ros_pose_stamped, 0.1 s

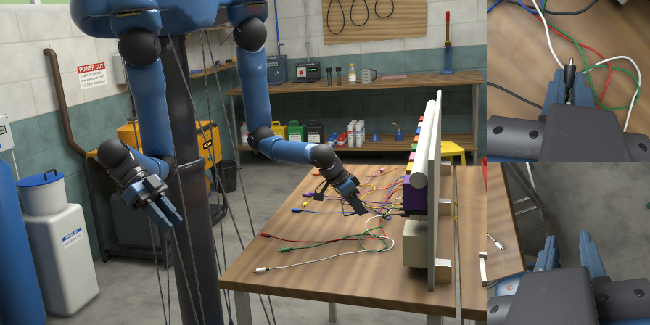R 392 -387 252, 65 20 -73, 30 -95 0, 28. L 464 263 84, 26 43 -87, 85 -53 0, 13. Base. Camera 1335 -954 681, -73 63 -27, 67 74 -10
right_pose: {position: {x: 0.3921, y: -0.3874, z: 0.2522}, orientation: {x: -0.920, y: -0.140, z: -0.362, w: 0.054}}
right_gripper: {position: 0.0285}
left_pose: {position: {x: 0.4635, y: 0.2634, z: 0.0841}, orientation: {x: -0.846, y: -0.465, z: -0.226, w: 0.127}}
left_gripper: {position: 0.0134}
base: {forward: 0.0000, left: 0.0000, turn_left: 0.000}

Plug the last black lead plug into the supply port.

right_pose: {position: {x: 0.3923, y: -0.3876, z: 0.2520}, orientation: {x: -0.920, y: -0.140, z: -0.362, w: 0.055}}
left_pose: {position: {x: 0.4995, y: 0.2179, z: 0.0809}, orientation: {x: -0.878, y: -0.403, z: -0.235, w: 0.106}}
left_gripper: {position: 0.0003}
base: {forward: 0.0000, left: -0.0001, turn_left: 0.000}
